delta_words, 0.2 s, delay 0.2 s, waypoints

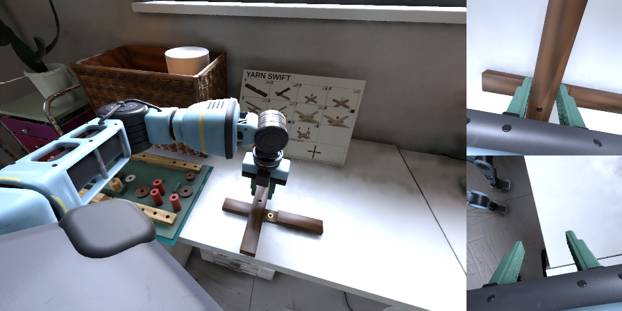R 426 346 105, -33 94 10, 29 0 96, 62. L 82 446 348, 1 100 0, 95 0 -30, 36. Base. Head 39 41. Camera 510, 0 66 75, 100 0 0

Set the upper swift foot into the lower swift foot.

R up 1 tipaway 0 L right 5 down 1 near 2 ccw 1 close 35 B500500500 E497499
